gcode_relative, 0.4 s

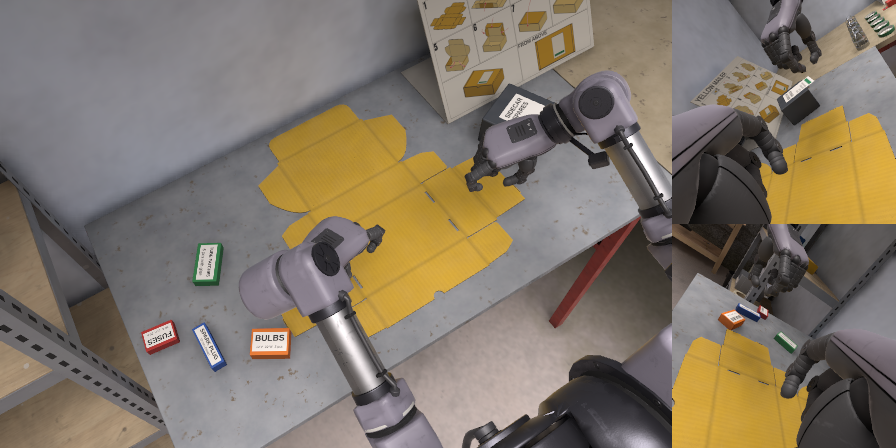R 442 -132 191, 8 22 -97, 36 90 24, 26, tips 15 18 109, 23 74 109, 5 44 74, -11 40 66, -27 38 60. L 443 131 192, 10 -23 -97, -36 90 -25, 25, tips 16 -19 108, 23 -74 110, 5 -44 74, -11 -40 66, -27 -38 60. Base. Camera 72 316 1028, 46 -20 -86, -51 -85 -8

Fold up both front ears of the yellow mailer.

T1 G91 G1 X0.0 Y0.0 Z-37.0 A0.0 B0.0 C0.0 S25.0
T2 G91 G1 X-0.1 Y0.0 Z-37.1 A0.0 B0.0 C0.0 S25.3
